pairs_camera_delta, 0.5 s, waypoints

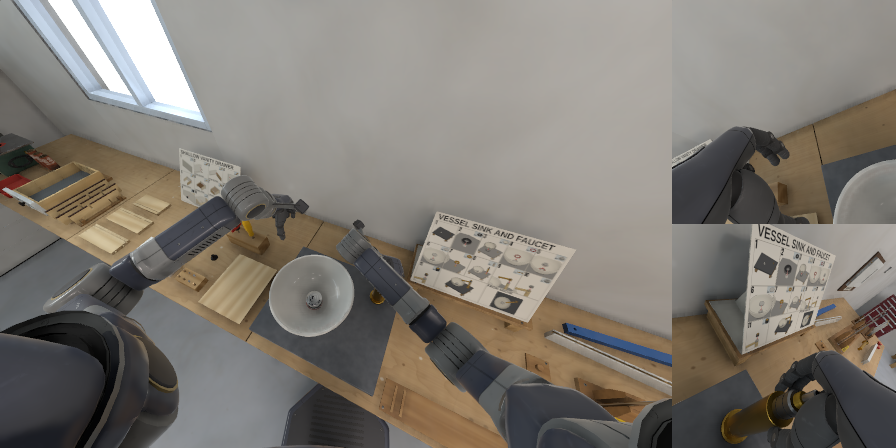R 156 173 722, 0 65 76, 100 -4 4, 33, tips 11 21 124, 23 71 126, 6 69 126, -10 43 56, -22 42 51. L -147 2 665, 0 65 76, -12 75 -65, 69, tips 15 -5 125, 24 -88 126, 6 -88 125, -10 -40 66, -21 -39 60. Base. Camera 1680, 0 -65 -76

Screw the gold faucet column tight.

R: position x=-1 y=-1 z=+2 rotation rx=-0.3 ry=-17.0 rz=-20.2 grip=+26 thumb thumb_x=+3 thumb_y=-12 thumb_z=+0 index index_x=+0 index_y=+12 index_z=+0 middle middle_x=+1 middle_y=+15 middle_z=+0 ring ring_x=+0 ring_y=-2 ring_z=+5 little little_x=+0 little_y=-2 little_z=+5 | L: position x=-1 y=+0 z=+1 rotation rx=-0.1 ry=+0.0 rz=+0.0 grip=+1 thumb thumb_x=+0 thumb_y=+0 thumb_z=+0 index index_x=+0 index_y=+0 index_z=+0 middle middle_x=+0 middle_y=-1 middle_z=+0 ring ring_x=+0 ring_y=+0 ring_z=+0 little little_x=+0 little_y=+0 little_z=+0 | base forward=+0 left=+0 turn_left=+0.0
